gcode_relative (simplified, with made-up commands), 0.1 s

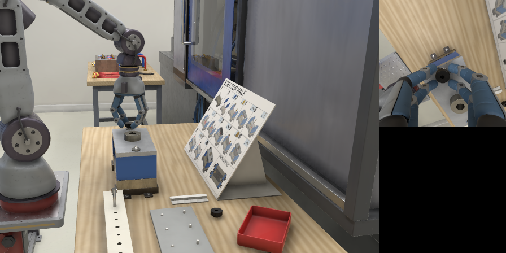R 611 90 1002, -1 1 -100, 90 -43 -1, 21, tips 19 -19 147, 18 18 147, -18 18 147, -18 -19 147. Base. Camera 504 -1166 1353, 23 93 -28, 97 -23 2

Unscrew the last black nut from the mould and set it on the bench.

G91 G1 X0.4 Y-0.1 Z0.0 A0.1 B0.1 C-12.7 S21.1
